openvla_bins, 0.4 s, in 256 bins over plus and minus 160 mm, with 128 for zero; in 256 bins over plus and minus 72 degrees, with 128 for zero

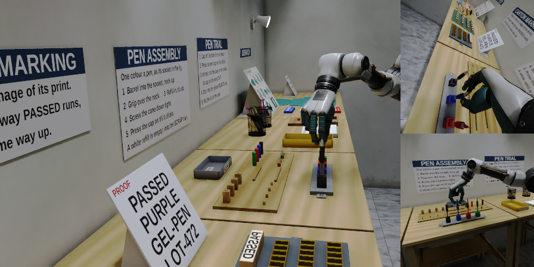R 342 16 1171, 5 98 21, -63 19 -75, 15, tips 15 32 124, 24 62 125, 6 62 126, -10 40 65, -22 40 58. Base. Camera 394, -5 -98 -20

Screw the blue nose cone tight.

128 128 128 124 48 112 41 128 128 128 128 128 128 128 128 128 128 128 129 128 128 128 128 128 128
